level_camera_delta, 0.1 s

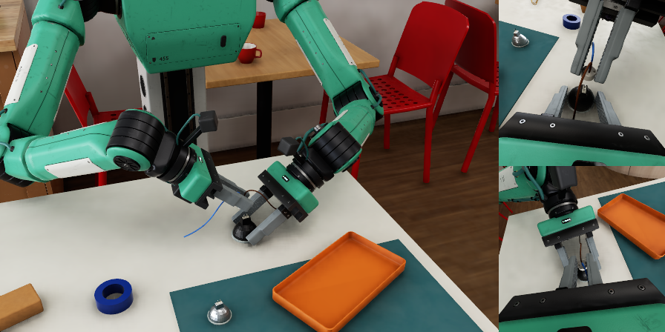R -12 488 703, 75 64 18, 24 -1 -97, 16. L -5 550 707, -74 56 -36, -44 0 90, 50. Camera 1415, 0 52 86, 100 0 0

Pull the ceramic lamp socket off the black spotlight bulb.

R480493489500500500484 L502499502500500500525
